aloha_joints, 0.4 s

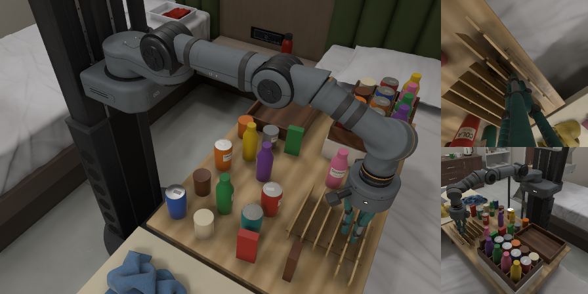R joints 8 -6 80 29 -24 82 -116, 743 -34 837, 2 0 -100, 100 2 2, 17. Torso joints 787. Base. Camera 719 -603 1562, -38 62 -69, 85 53 0
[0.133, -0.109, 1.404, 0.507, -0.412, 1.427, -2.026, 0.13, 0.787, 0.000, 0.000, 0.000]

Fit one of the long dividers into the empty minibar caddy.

[0.138, -0.116, 1.384, 0.527, -0.411, 1.425, -2.023, 0.00, 0.787, 0.000, 0.000, 0.000]
